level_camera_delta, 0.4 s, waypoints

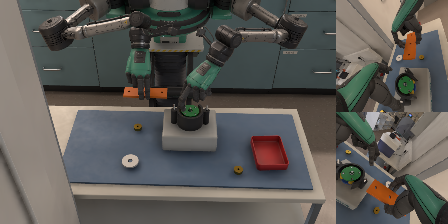R -80 796 994, 0 100 -3, -4 -3 -100, 39, tips 15 20 124, 24 74 126, 6 74 125, -10 43 56, -22 42 51. L 80 798 951, 0 100 0, 80 0 61, 96, tips 15 10 124, 24 -104 125, 6 -103 125, -10 -40 66, -21 -39 59. Base. Camera 1808, -1 67 75, 100 1 0

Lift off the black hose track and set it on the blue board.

R463584508500500501485t501515497i499492499m500492498r500500500l500500500 L486513515501507501500t500500500i500500500m500500500r500500500l500500499 B500500500
